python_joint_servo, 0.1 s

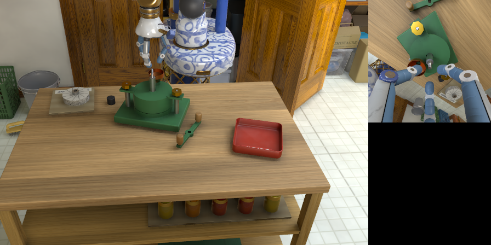R joints 22 23 0 87 0 70 57, 505 -178 212, 0 0 -100, 20 -98 0, 33, tips 0 -25 147, 21 12 146, -21 12 147. Torso joints 523. Base. Camera 1601 -176 761, -80 8 -59, 8 100 2
arm.servo_j([0.383, 0.394, 0.003, 1.527, -0.003, 1.222, 0.987])
arm.gripper.move(0.033)
arm.move_thumb(0.000, -0.025, 0.147)
arm.move_index(0.021, 0.012, 0.146)
arm.move_middle(-0.021, 0.012, 0.147)
torso.move(0.523)
base.move(0.000, 0.000, 0.000)

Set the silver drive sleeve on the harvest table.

arm.servo_j([0.381, 0.398, 0.003, 1.531, -0.005, 1.216, 0.986])
arm.gripper.move(0.034)
arm.move_middle(-0.021, 0.013, 0.147)
